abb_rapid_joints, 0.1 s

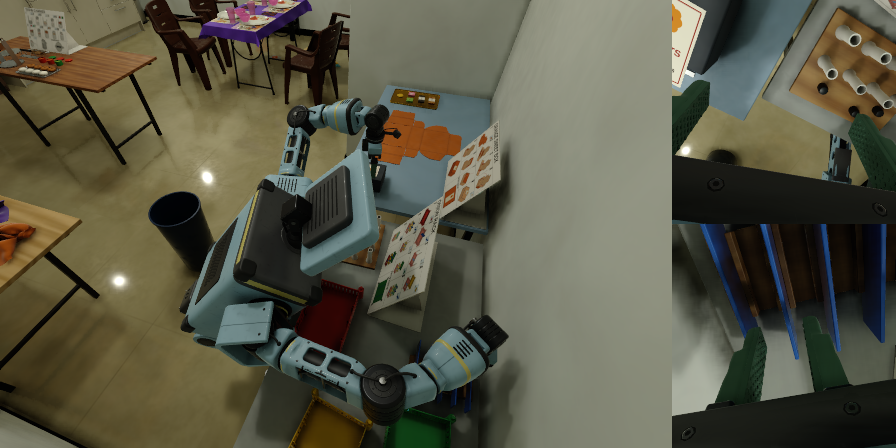R joints 141 30 -106 66 -76 87 -40, 663 -251 88, 0 0 -100, -96 29 0, 30. L joints 33 117 28 105 123 -103 26, 412 434 280, 0 0 -100, 0 -100 0, 110. Torso joints 228. Base. Camera 294 -570 1070, -2 66 -75, 100 2 0
T_ROB_R: MoveAbsJ [141.0,30.3,-105.8,65.6,-75.9,86.9,-39.5], vmax, fine, tool0;
T_ROB_R: g_MoveTo 30.2;
T_ROB_L: MoveAbsJ [32.8,117.0,28.1,104.6,122.5,-102.6,26.3], vmax, fine, tool0;
T_ROB_L: g_MoveTo 110.0;
Set_torso [228.2];
Set_base [0.0,0.0,0.0];

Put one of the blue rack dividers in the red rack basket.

T_ROB_R: MoveAbsJ [140.7,30.6,-105.8,66.3,-76.2,86.3,-39.2], vmax, fine, tool0;
